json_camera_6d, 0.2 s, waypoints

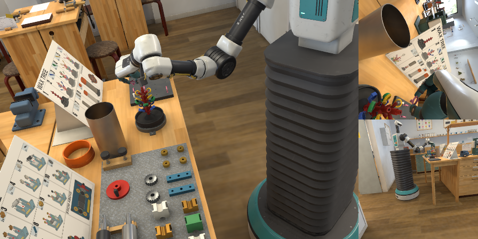R -171 -139 1232, 15 32 93, -99 3 14, 7, tips 15 31 125, 16 62 125, 6 44 69, -9 40 61, -22 39 56. Base. Camera 1657, -16 -78 -60
{"arm": {"position": [-0.171, -0.139, 1.232], "rotation": [-0.015, 0.945, -0.326, -0.989, 0.033, 0.144], "gripper": 0.007, "thumb": [0.015, 0.031, 0.125], "index": [0.016, 0.062, 0.125], "middle": [0.006, 0.044, 0.069], "ring": [-0.009, 0.040, 0.061], "little": [-0.022, 0.039, 0.056]}, "base": [0.000, 0.000, 0.000]}

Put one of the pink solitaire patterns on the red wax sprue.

{"arm": {"position": [-0.151, -0.117, 1.198], "rotation": [0.164, 0.967, -0.193, -0.985, 0.171, 0.019], "gripper": 0.000, "thumb": [0.016, 0.036, 0.123], "index": [0.016, 0.058, 0.124], "middle": [0.006, 0.043, 0.070], "ring": [-0.010, 0.041, 0.061], "little": [-0.021, 0.039, 0.056]}, "base": [0.000, 0.000, 0.000]}
